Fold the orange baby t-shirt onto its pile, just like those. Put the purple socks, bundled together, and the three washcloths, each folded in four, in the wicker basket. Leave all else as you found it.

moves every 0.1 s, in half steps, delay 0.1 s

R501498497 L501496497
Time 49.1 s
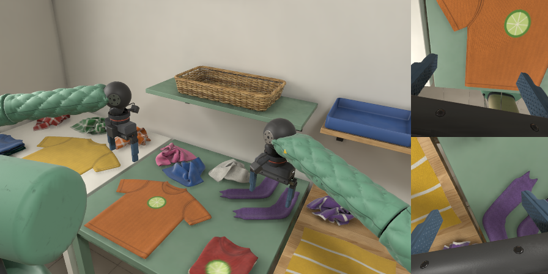C528 R554650434500600500421500561110e611613323 L433641477500600500579500439110e310606461

B498503502
B492512505
B485524510
B478535515
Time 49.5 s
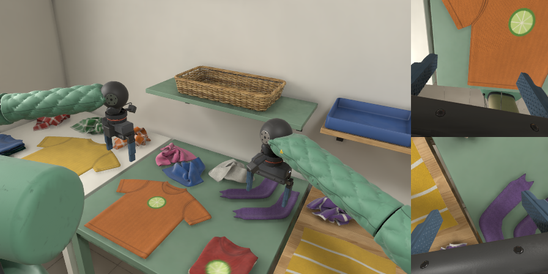C528 R547650437499600500420500560110e604613327 L426640477499600500580501440110e300606460

B472542519
B468548522
B468549522
B468549522
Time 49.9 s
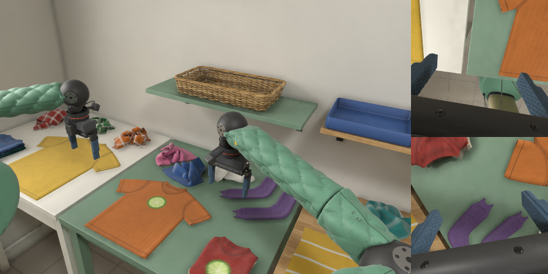C528 R514650446500600500416500555110e579613339 L390641479500600500584500445110e268606453

L505498497 B471544520
B475538518
R503496496 B483527513
B491515508
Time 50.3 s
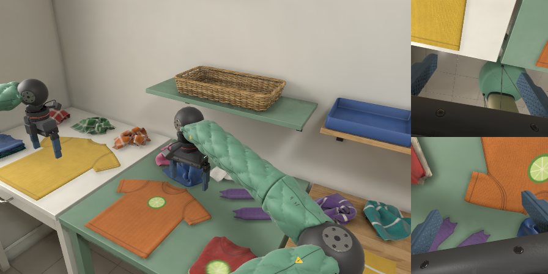C528 R489649451500600500414501551110e562613346 L364641478501600500586499449110e246606448

hold
hold
hold
hold
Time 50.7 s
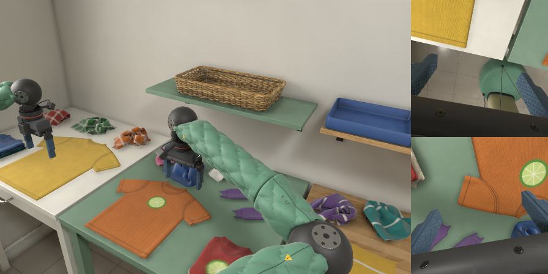C528 R487650452500600500413500550110e557613349 L361641478500600500587500450110e240605446

hold
hold
hold
hold
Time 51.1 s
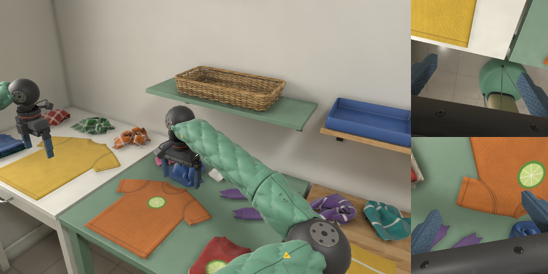C528 R485650452500600500413500550110e557613349 L360641478500600500587500450110e240606446

R502498499500504500500
R498496501500510500500
R497496504500516500500
R498496505500522500496 L500498496500500500496
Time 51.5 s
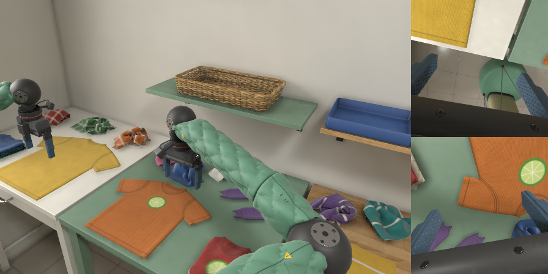C528 R486650453500600500417500556110e556613350 L360641478500600500587500450110e240606446

R500498509500526500500
R498498510502530499495 L504498495500500500494
R497498511502532499500 L506498495
R497498511500532500500 L506498495
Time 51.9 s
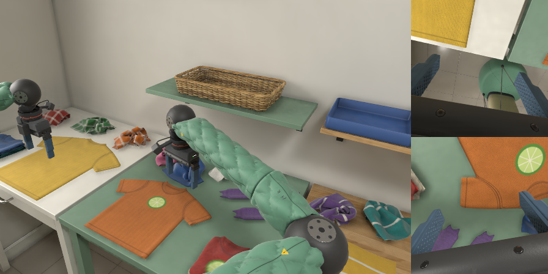C528 R485650455500600500431500572104e555612351 L361641478500600500587500450104e240606446

R497498513501532502500 L505498493
R497498513501532502496 L507500492500500500496
R497500511500532500500 L509500491
R497500511500530500497 L512500492
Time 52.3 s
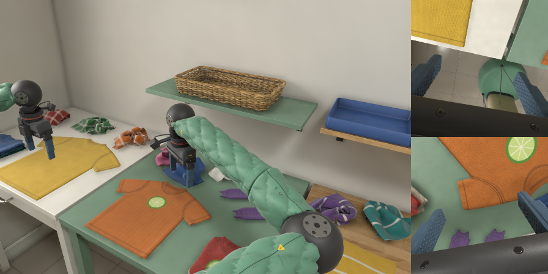C528 R484650458500600500450500586100e554612354 L362642477500600499587500450100e241605447

R495500512502530499500e488494520 L512500492
R496500513502532499500 L511500490502500499495
R495498512500532500500 L511502490
R495500512500530500496 L512502489500500500500
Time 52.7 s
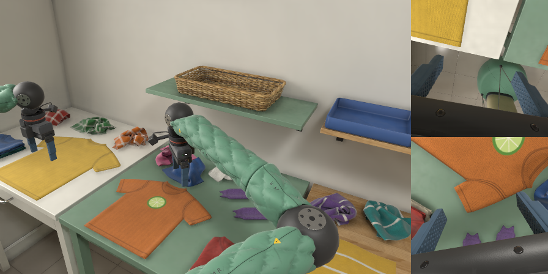C528 R483651462500600500471500596097e552610356 L364643475500600500587500450095e242605448

R495500512500530500500 L514502488
R494502514500532500500 L514502488500500500496
R494502514500532500500 L516502487
R491502513502530499495 L516504487500500500497
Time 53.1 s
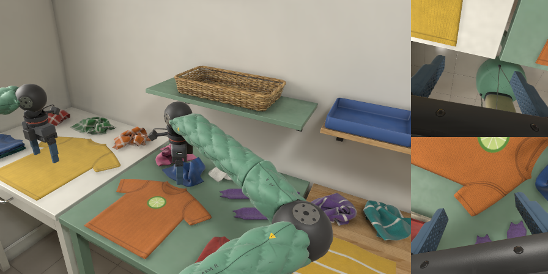C528 R482651465500600499494501600093e550610360 L367644474500600500587500450091e244604450

R493500513503530501500 L515504486
R493500513501530502500 L515504486
R494502514500530500500 L518504486
R492504515500530500495 L520506486500500500495
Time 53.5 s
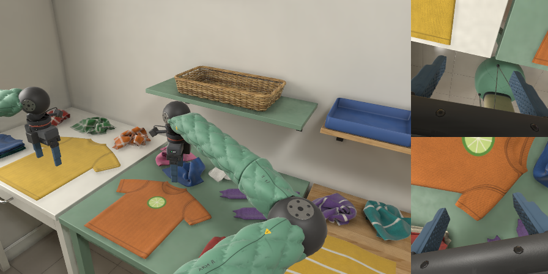C528 R480652468500600500514500599088e549610362 L370645471500600500587500450088e246603451

R491502513500530500500 L520506486e523488515
R491502513500532500500 L521506485
R491502513502532499500 L520504483
R489504514502530499495 L520506483500502500495
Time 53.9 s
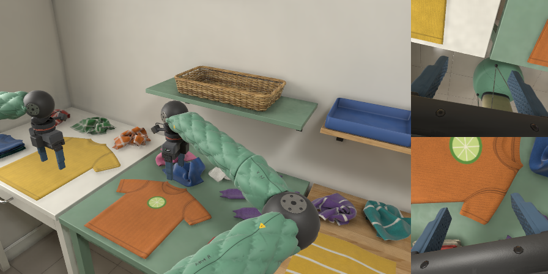C528 R478654472500600500539500592083e546610366 L375648468500600500587500450083e250601454

R489504514500530500500e481500525 L520508483
R490504516500530500497e482498523 L521508485500500500497
R490504516500532500500 L523508484
R489504514501530502500 L523508484
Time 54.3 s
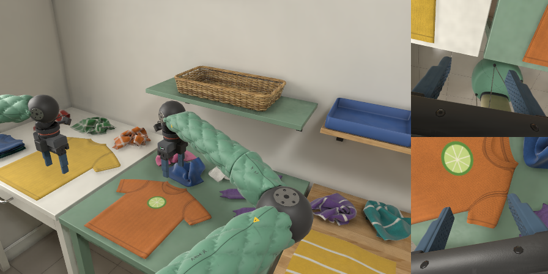C528 R476655476500600500557500582075e544609368 L379650466500600500586500450075e253600456

R489504514503530501500 L524508481
R489504514502530499495 L524508481502500499495
R489504514500530500500 L524508481e531488516
R488506515500530500497 L524510481500500500497
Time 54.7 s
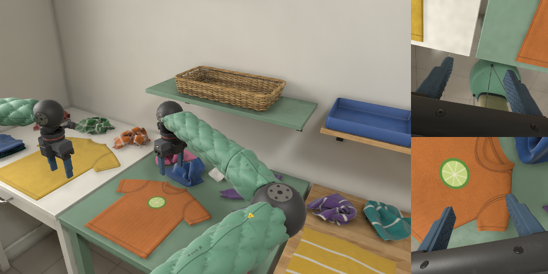C528 R474657480500600500576500565070e541609372 L384653462500600500586500450070e259598459

R488506515500530500500 L524510481
R489508517500532500497 L524512481
R490506516500530500500 L525510483
R488506515502530499500 L527512482500500500495
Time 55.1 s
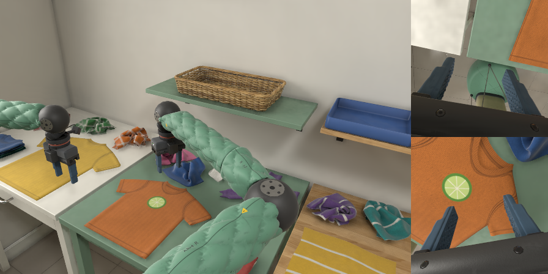C528 R471659483500600500587501548064e539609375 L389655459500600500586500450067e262597461

R488506515502530499500 L526512480
R489508517500530500495 L528512479500500500497
R489508517500530500500 L528512479
R486508516500530500497 L528512479500500500497e536494518
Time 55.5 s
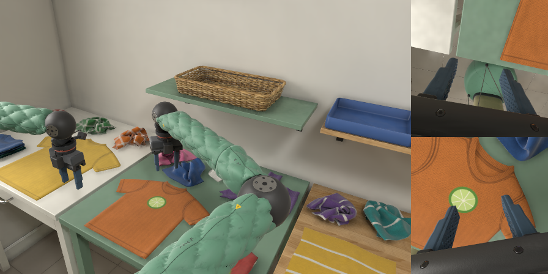C528 R468661488500600500597500525059e534609380 L395659455500600500586500450059e270595465

R488508515502530499500 L526514480e535492516
R488508515502530499497 L528514479502500499497
R488508515501530502500 L528514479
R488508515501530502497 L526514480500500500497
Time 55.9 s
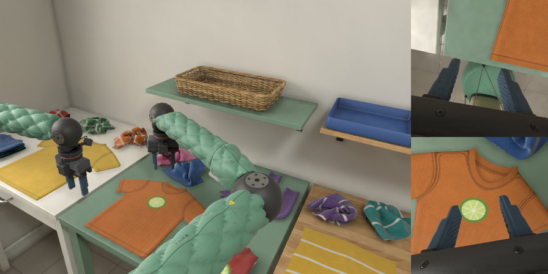C528 R466663492500600500600500503053e531610383 L401662451500600500587500450053e277593468

R489510517500530500500 L528516479
R487510518500530500496 L529516478500500500497
R483514520500534500500 L535520476
R481520521502536499496 L539524471500500500495
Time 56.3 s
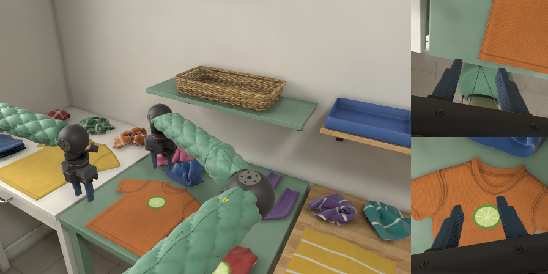C528 R463667497500600500598500479046e527611387 L407667447499600500587501450047e286593471

R480532522502536499500 L546532467e566504524
R478542523500536500500 L550540466e571504524
R481548521500530500500 L544548468
R483550515500524500500 L536550473
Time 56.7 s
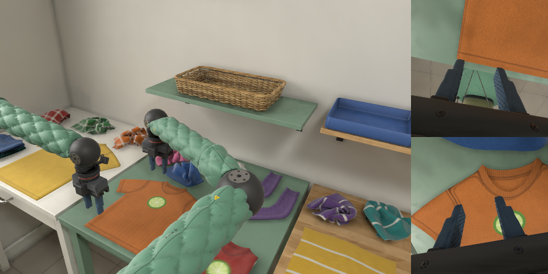C528 R458676502500600500589500455042e522615392 L417676441499600500587501450042e300594476

R490546507502514499500 L520546483
R498542501502504499497 L507542492499502498497
R499534498 L500534496499500498497
R500522496 L499524498502500499500e507516505
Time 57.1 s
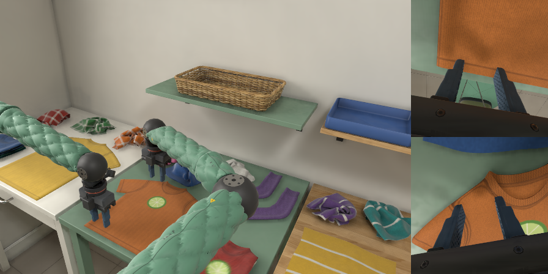C528 R457685503500600500586500450040e521619394 L419685439500600499586500449042e305597478

R500510496 L501510497
hold
L501498497
hold
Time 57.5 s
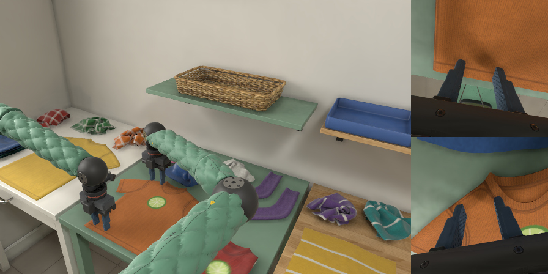C528 R457687503500600500587500450039e521621394 L419687439500600500586500449039e305599478

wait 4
L500496496
R498494496 L500494496
hold
Re490502507
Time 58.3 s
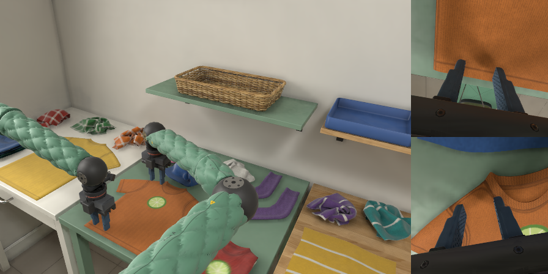C528 R457687503500600500587500450039e521621394 L419687439500600500586500449039e305598478

hold
hold
R501496497
R501500497 L501500497
R501502497 L501502497
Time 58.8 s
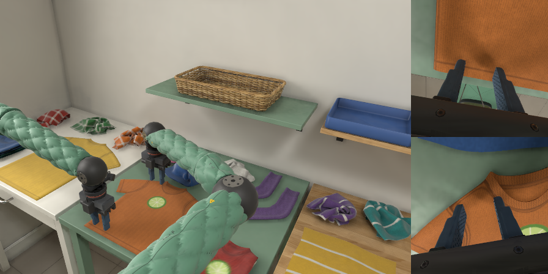C528 R457687503500600500587500450039e521620394 L419687439500600500586500449039e305599478

R501504497 L499504498
R501502497
R501502497 L500502496
R501502497 L500502496
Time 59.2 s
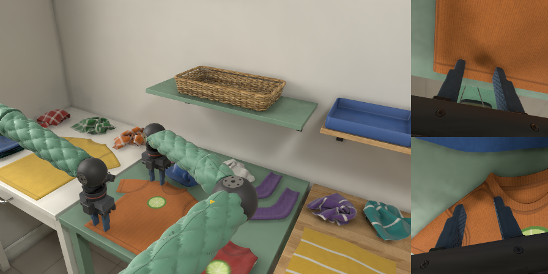C528 R457688503500600500587500450039e521620394 L419688439500600500586500449039e305599479

R501504497 L501504497
R501504497
R499504498 L501502497
R501502497 L501502497
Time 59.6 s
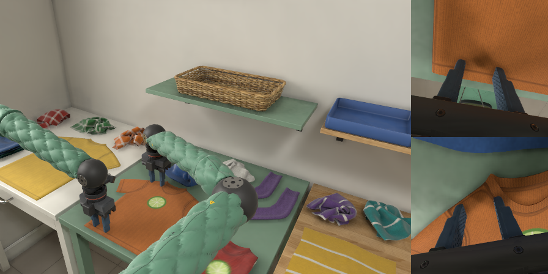C528 R457690503500600500587500450039e521621394 L419689439500600500586500449039e305600479

hold
R501498497
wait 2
L501498497
R501500497 L501500497
